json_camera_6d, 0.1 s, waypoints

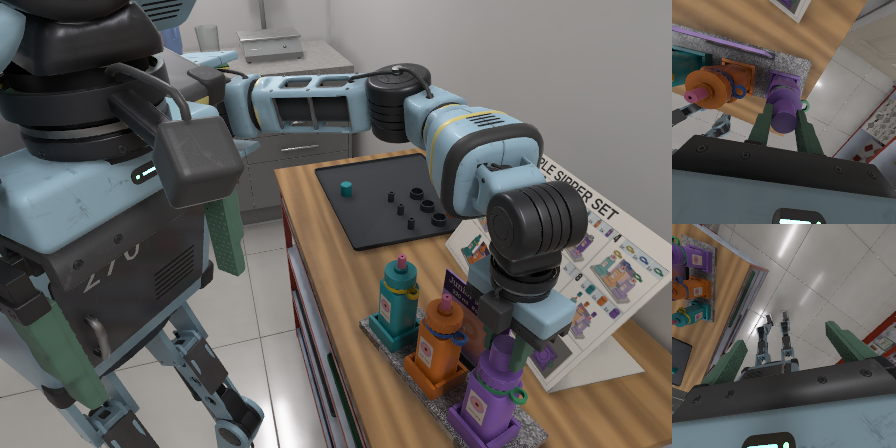R -108 56 274, 3 82 57, -48 51 -71, 110. L 217 162 548, 9 80 59, 50 48 -72, 31. Base. Camera 658, -2 -82 -57
{"right": {"position": [-0.108, 0.056, 0.274], "rotation": [0.879, 0.255, -0.404, -0.477, 0.514, -0.713], "gripper": 0.110}, "left": {"position": [0.217, 0.162, 0.548], "rotation": [0.860, -0.366, 0.355, 0.502, 0.477, -0.721], "gripper": 0.031}, "base": [0.000, 0.000, 0.000]}

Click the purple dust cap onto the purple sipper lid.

{"right": {"position": [-0.108, 0.055, 0.274], "rotation": [0.878, 0.256, -0.404, -0.477, 0.513, -0.713], "gripper": 0.110}, "left": {"position": [0.217, 0.171, 0.554], "rotation": [0.861, -0.355, 0.364, 0.502, 0.479, -0.721], "gripper": 0.000}, "base": [0.000, 0.000, 0.000]}
